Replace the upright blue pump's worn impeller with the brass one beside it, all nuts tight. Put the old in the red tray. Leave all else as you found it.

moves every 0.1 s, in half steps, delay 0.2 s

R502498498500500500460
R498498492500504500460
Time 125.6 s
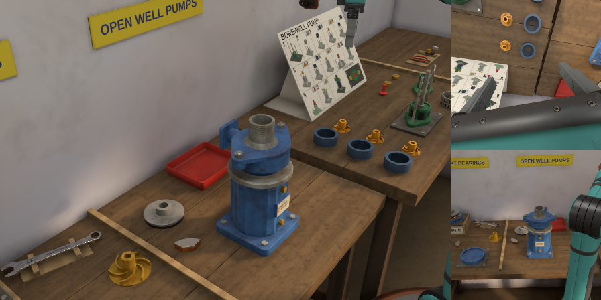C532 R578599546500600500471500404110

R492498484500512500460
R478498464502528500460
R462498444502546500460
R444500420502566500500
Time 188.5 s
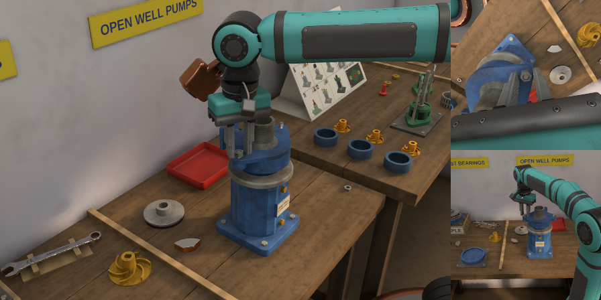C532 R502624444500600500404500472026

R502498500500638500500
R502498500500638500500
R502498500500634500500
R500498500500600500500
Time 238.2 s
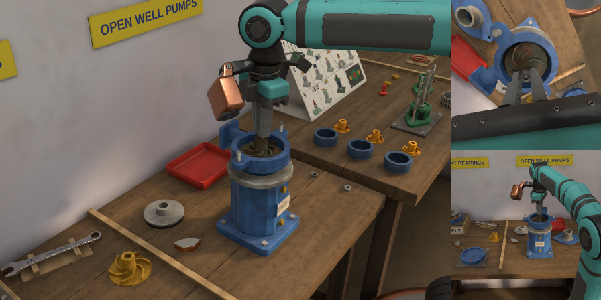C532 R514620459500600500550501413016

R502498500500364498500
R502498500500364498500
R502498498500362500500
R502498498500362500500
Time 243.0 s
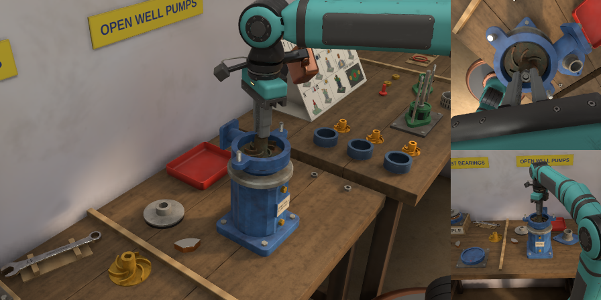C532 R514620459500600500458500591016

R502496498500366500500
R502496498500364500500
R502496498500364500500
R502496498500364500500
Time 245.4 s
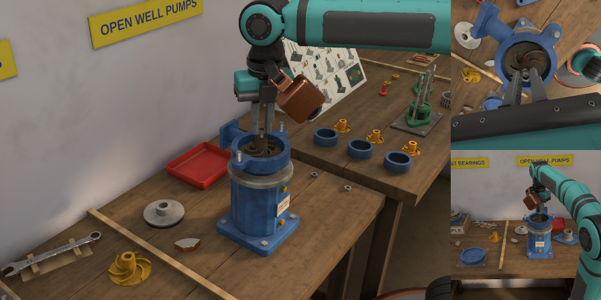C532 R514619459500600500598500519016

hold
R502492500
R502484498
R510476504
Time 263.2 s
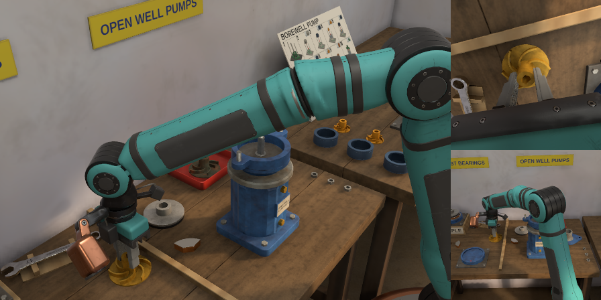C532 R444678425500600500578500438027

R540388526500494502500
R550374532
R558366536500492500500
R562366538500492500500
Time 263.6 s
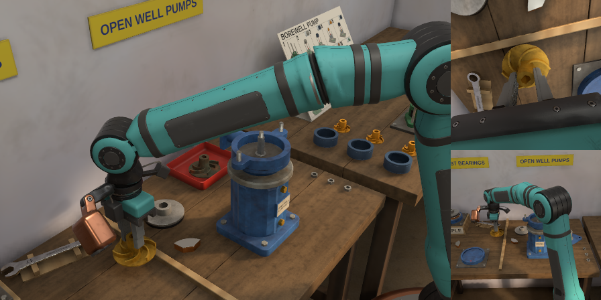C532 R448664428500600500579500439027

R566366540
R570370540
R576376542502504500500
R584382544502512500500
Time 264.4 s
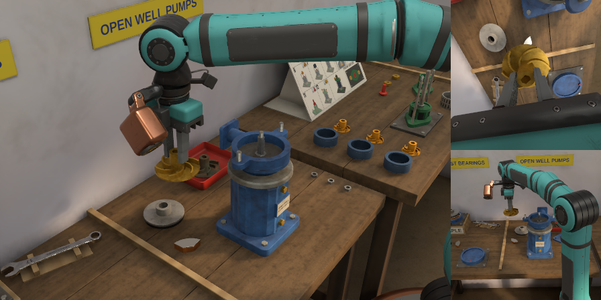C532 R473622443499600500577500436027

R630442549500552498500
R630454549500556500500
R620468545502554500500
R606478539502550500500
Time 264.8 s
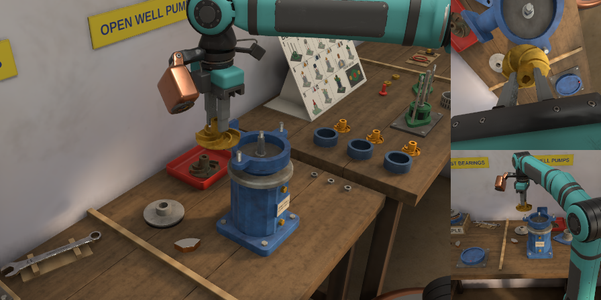C532 R494611452500600499557500418027

R582492528502540498500
R560502520500530500500
R534512510500518500500
R516516506
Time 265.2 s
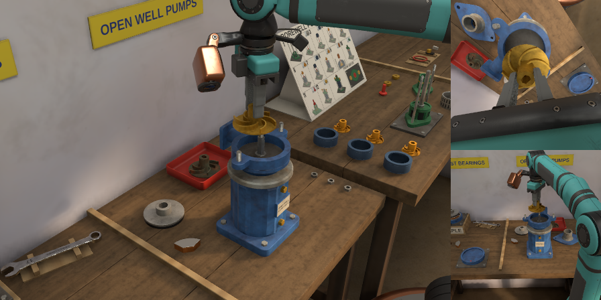C532 R510607458500600500534500406027

R506512500
hold
R502498498
hold
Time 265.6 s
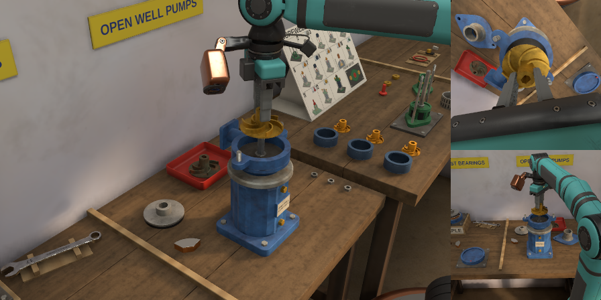C532 R514611459500600500526500404027

hold
hold
hold
R502496498
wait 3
R502498498
R502502498
R502506498
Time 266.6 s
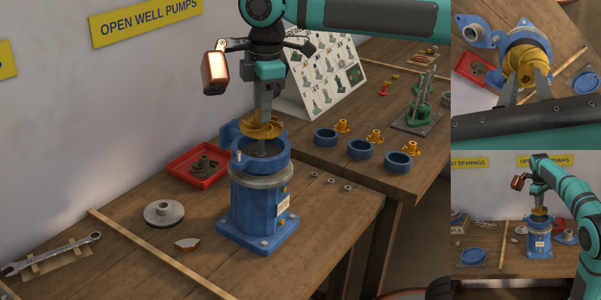C532 R514611459500600500526500404027

R502508500
R502508500
R502508500
R502508500
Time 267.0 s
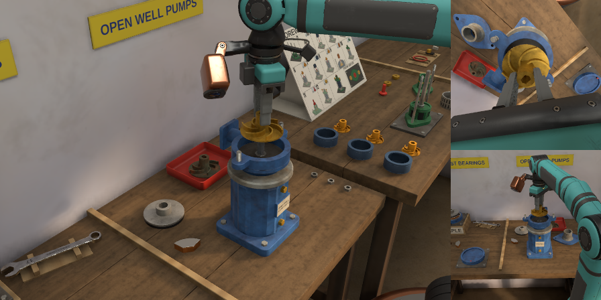C532 R514613459500600500526500404027

R502510498
R502510498
R502510498
R502508500
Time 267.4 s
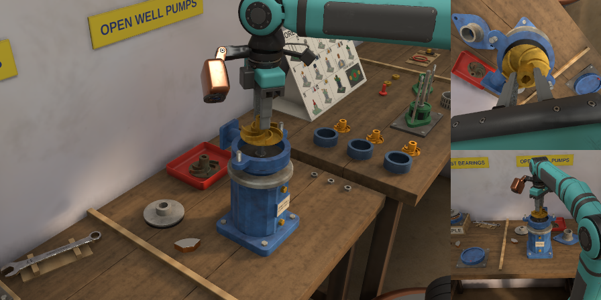C532 R514615459500600500526500404027

R502508500
R502510500
R502510498
R502510498
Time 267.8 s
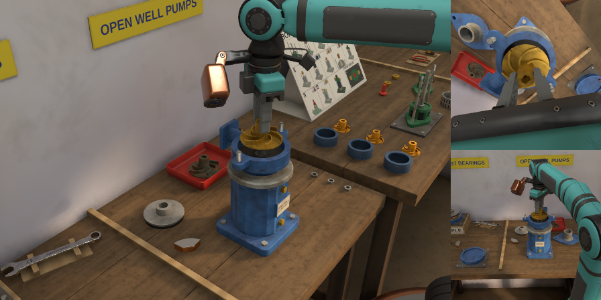C532 R514617459499600500526500404027

R502510498
R502510498
R502510498
R502510498
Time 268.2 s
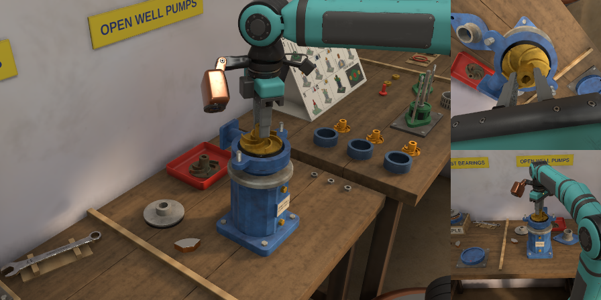C532 R514620459500600500526500404027

R502510498
R502508498
R502508498
R502508498
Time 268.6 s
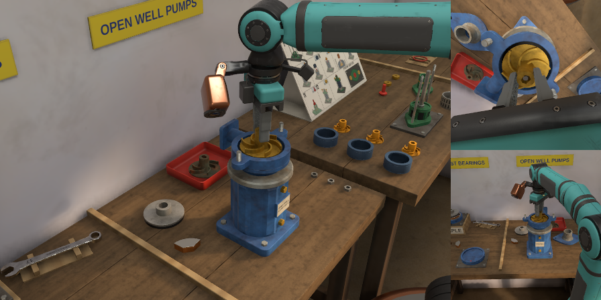C532 R514622459500600500526500404027

R502510498
R502510498
R502508498
hold
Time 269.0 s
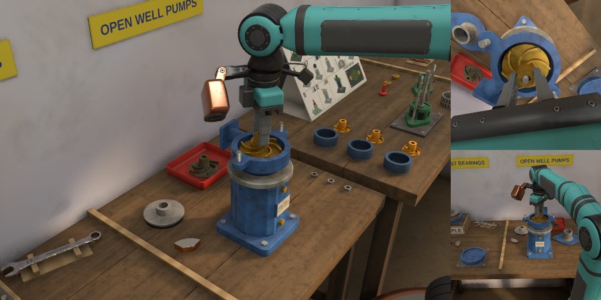C532 R514624459500600500526500404027

hold
hold
R502498498500500500515
hold
hold
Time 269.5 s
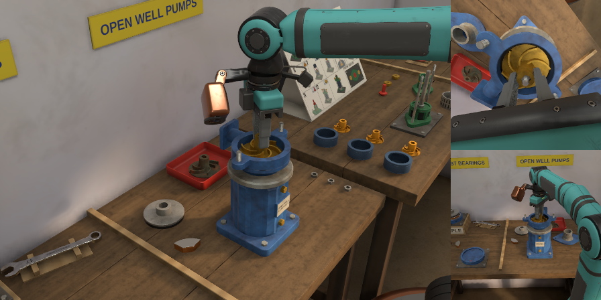C532 R514626459500600500526500404027

hold
R502492500
R502480500
R502464500
R504450500
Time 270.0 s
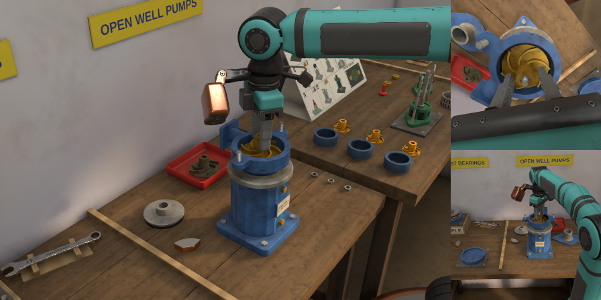C532 R514626459500600500526500404042

R514450508500490500500
R534462522500476500500
R562480540500456500500
R588494558500436500500
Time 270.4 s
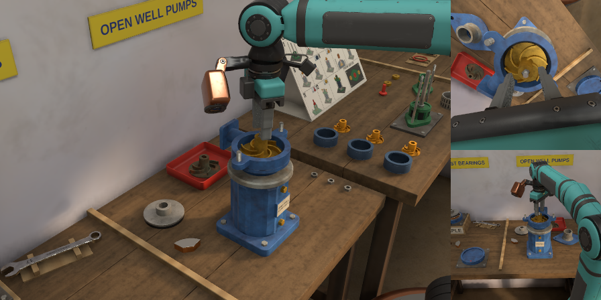C532 R514619459500600500528500404042

R606506573500424500500
R616518581500418498500
R616534585502418498486
R612552583502422498500
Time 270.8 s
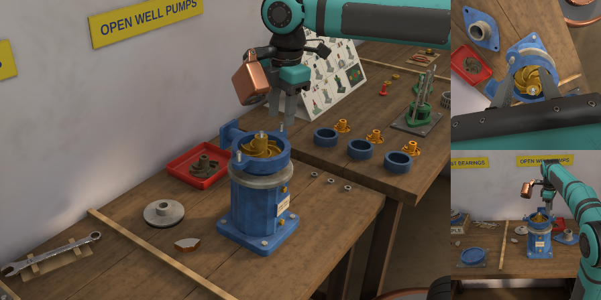C532 R525617467499600500553500415042

R604572578502432498500
R594590572502444498500
R580606566502456498500
R568618560502466498500
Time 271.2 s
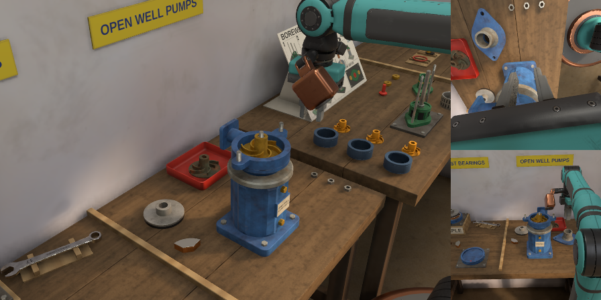C532 R546625483499600499589500454028

R558626554502474498500
R552632552502482498500
R546630546500488500500
R536626542500494500500
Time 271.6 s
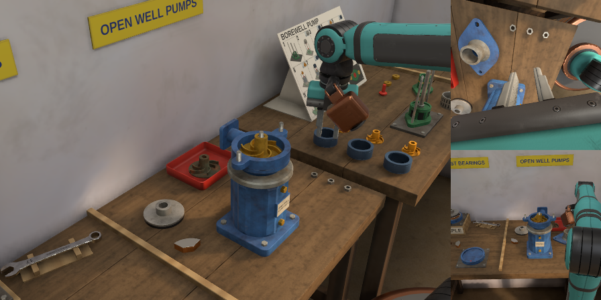C532 R558645494500600500597500476028

R528612534500496500500
R520594524
R514570514
R508546506
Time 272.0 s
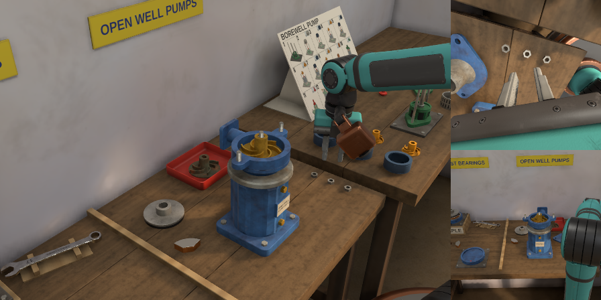C532 R564667502499600499598500481028

R504526502
hold
hold
hold
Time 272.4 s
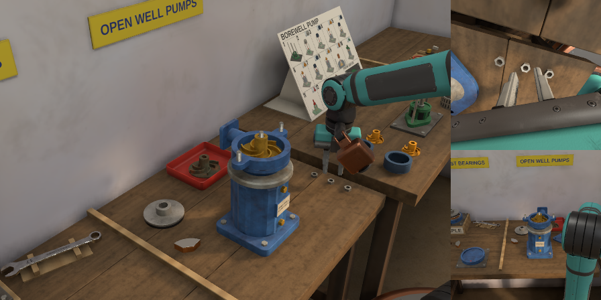C532 R566676504500600500598500482028

R500506498
R500516498
R500526498
R500532498
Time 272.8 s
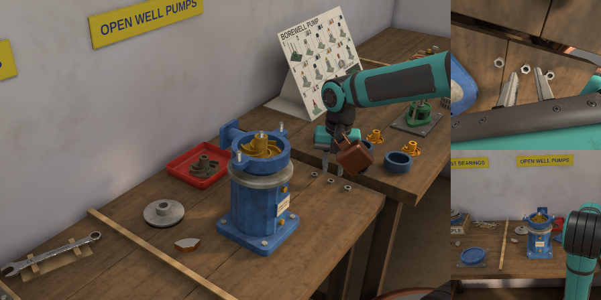C532 R566678504500600500598500482028

R500530498
R502522498
R502510500
hold
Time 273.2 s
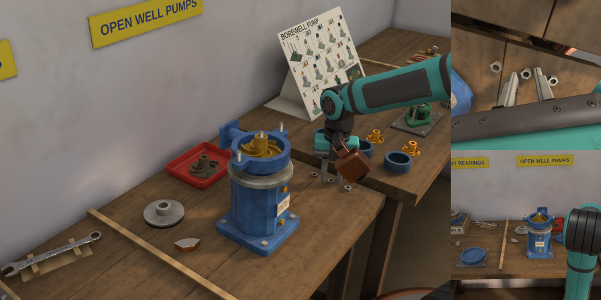C532 R566683504500600500598500482028

hold
R500498498500500500472
hold
hold
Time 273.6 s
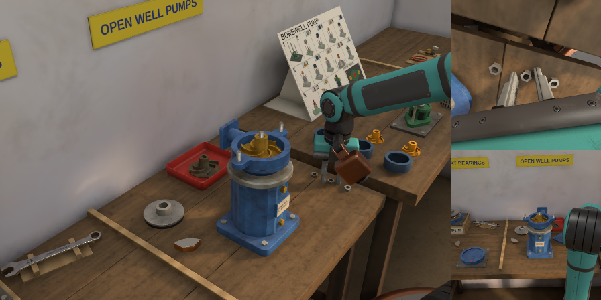C532 R566684504500600500598500482026

R502498498
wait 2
R502488498
R500472498
R498446492
R494422484502498500500
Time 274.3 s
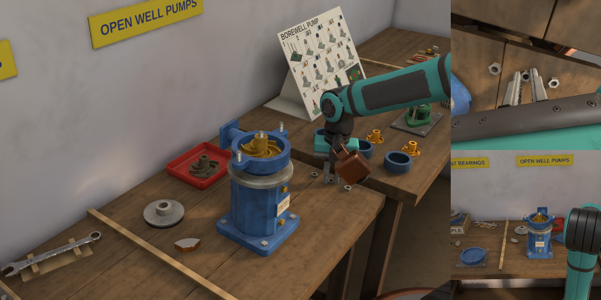C532 R566684504500600500598500482016

R488396472500496500500
R484378464500494500500
R482368460500494500500
R480364458500494500500
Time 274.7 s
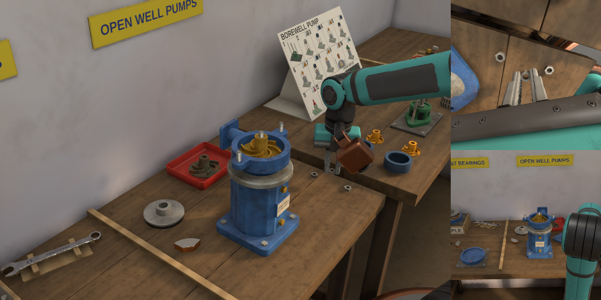C532 R565675503500600500598500482016

R474366454500492500500
R464370450500490500500
R450378444500486500500
R436386440498482500500
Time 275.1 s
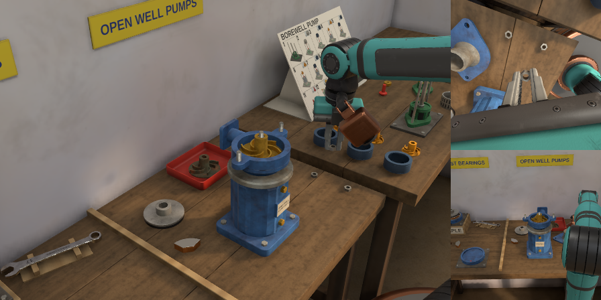C532 R562652496500600500599500486016

R422400434498480500500
R410412430498478502500
R400426428500476502500
R394436425498474502500
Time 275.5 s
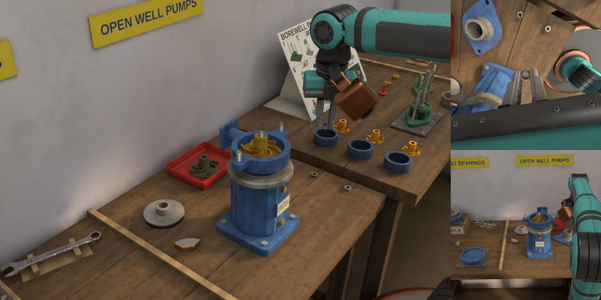C532 R551629485501600500600499496016

R390448427498474502500
R390456427498474502500
R398466434498476502500
R410476442500478500500
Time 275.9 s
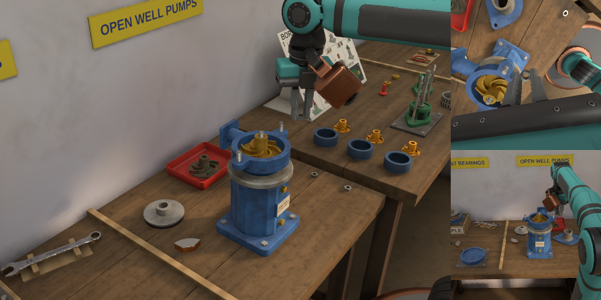C532 R534617472500600501599500511016

R430490456500484500500
R450502468500488500500
R472512482
R488516492498496502500
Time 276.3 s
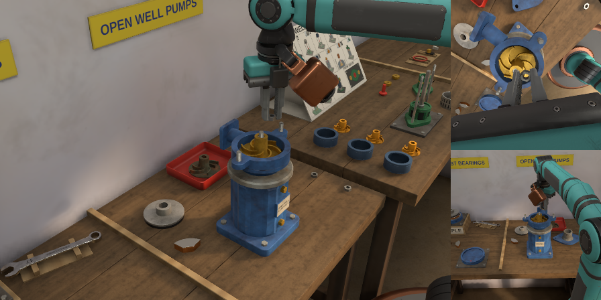C532 R518613461500600501597499523016

R498512498
hold
hold
hold
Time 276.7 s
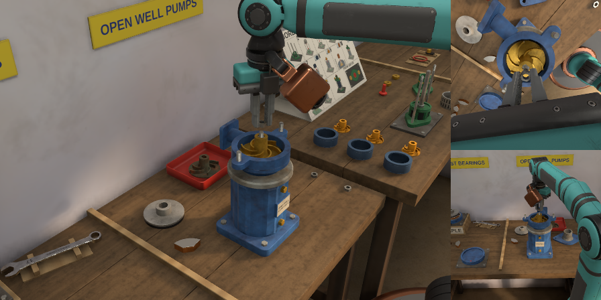C532 R514615459500600500596500527016

R502506500
R500512500
R500518500
R500518498
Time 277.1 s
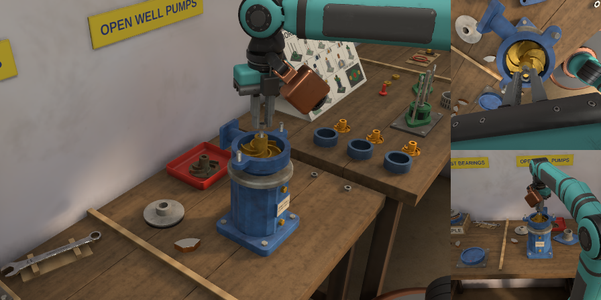C532 R514616459500600500596500527016

R502516498
R502512498500508500500
R502508500500546500500
R502502498500588500500
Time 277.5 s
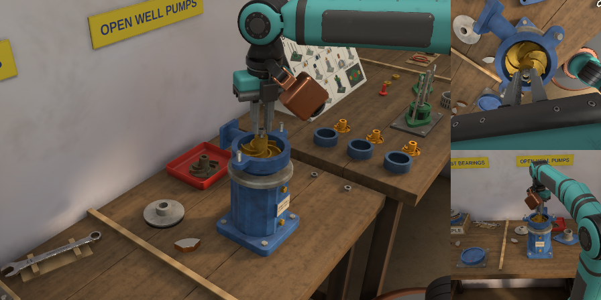C532 R514619459500600500596500527016

R502500498500620500500
R502500498500632500500
R502500498500636500500
R502500498500636500500
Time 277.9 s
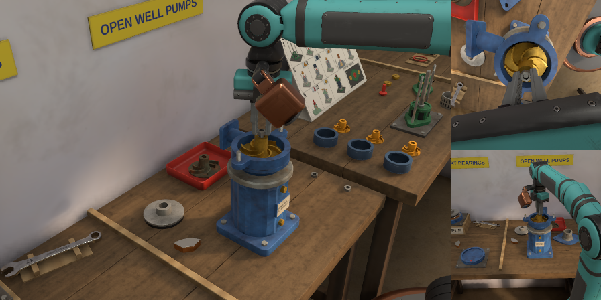C532 R514620459500600500599500485016

R502500498500636500500
R502500498500636500500
R502500498500636500500
R502500498500636502500
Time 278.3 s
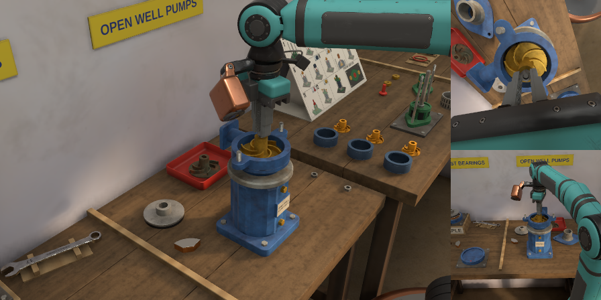C532 R514620459500600500548500412016

R502500498500636500500
R502500498500636500500
R502500498500638500500
R502500498500636500500
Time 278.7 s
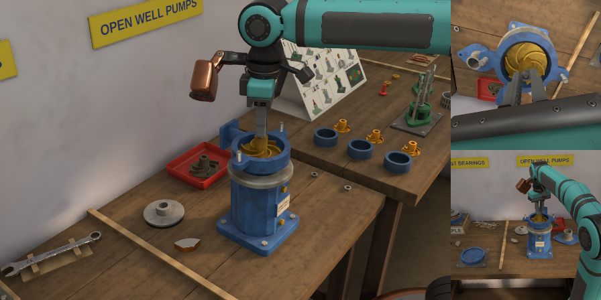C532 R514620459500600500479500402016

R502500498500636500500
R502500498500636500500
R502500498500636500500
R502500498500636500500
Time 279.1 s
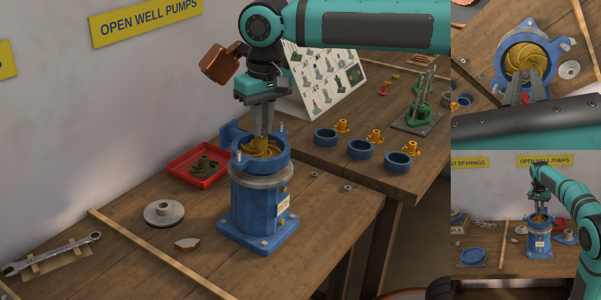C532 R514620459500600500409500458016

R502500498500636500500
R502500498500636500500
R502500498500636500500
R500500498500636500500
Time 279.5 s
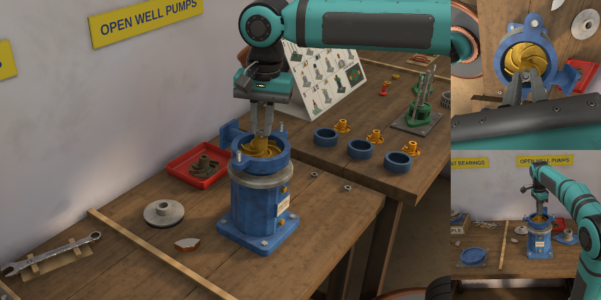C532 R514620459500600500408500538016

R500500498500636500500
R500500498500636500500
R500500498500634500500
R502500498500600500500
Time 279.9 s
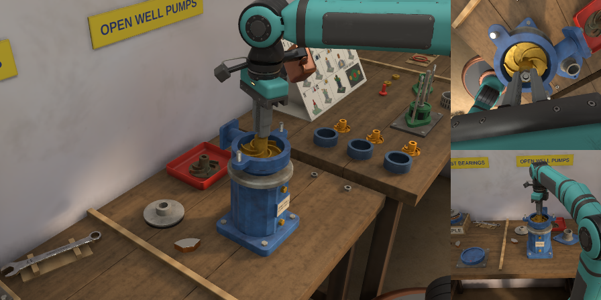C532 R514620459500600500465500594016

hold
R502500498498518500500
hold
hold
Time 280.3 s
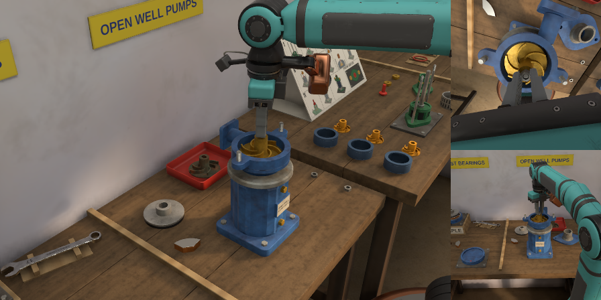C532 R514620459500600501516500599016

R500500498500500500510
hold
R502500498500498500500
R502498500500464500500
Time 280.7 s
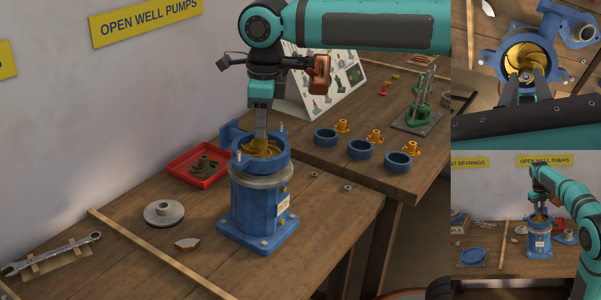C532 R514620459500600500518500598026

R502496500500418500500
R502496500500382500500
R502496498500366500500
R502498498500364500500
